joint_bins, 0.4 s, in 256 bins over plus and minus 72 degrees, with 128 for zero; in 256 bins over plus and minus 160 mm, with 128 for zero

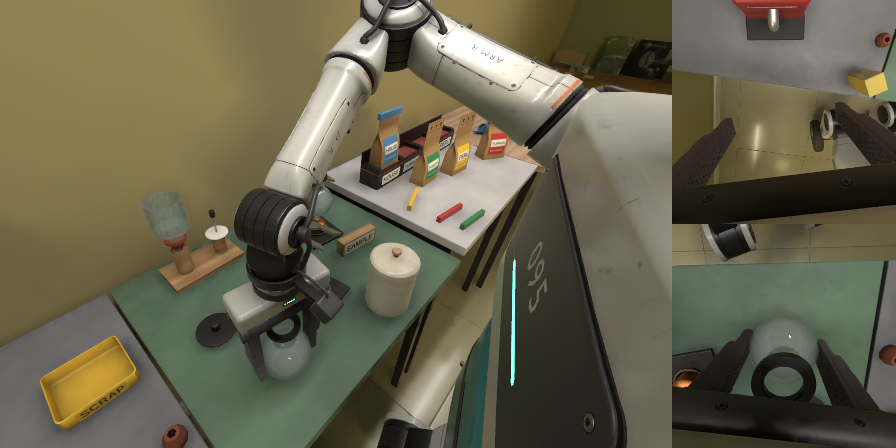R joints 111 15 -124 112 -80 57 114, 369 -52 65, 1 0 -100, 45 89 0, 78. L joints 129 70 -113 112 -73 98 -139, 387 346 245, 0 0 -100, 0 -100 0, 128. Torso joints 215. Base. Camera 203 157 523, 32 -73 -61, -90 -43 4

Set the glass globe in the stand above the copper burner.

140 157 123 150 125 133 96 135 128 128 128 128 128 128 128 255 128 128 128 128
